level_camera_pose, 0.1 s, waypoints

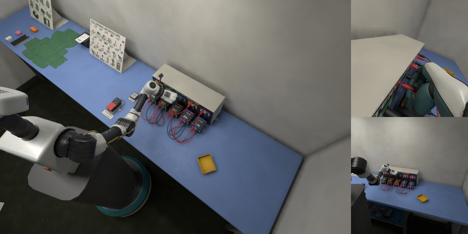R -13 1085 743, 41 89 18, 83 -28 -49, 1, tips 17 35 106, 18 57 108, 7 45 63, -11 44 56, -22 42 51. Base. Camera 1207, -2 87 49, 100 3 0
R497771436541589518583472451001t500500500i500500500m500500500r500500500l500500500 B500500500

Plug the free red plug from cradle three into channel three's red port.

R498771438541590518583472451000t503521486i505479484l501500500
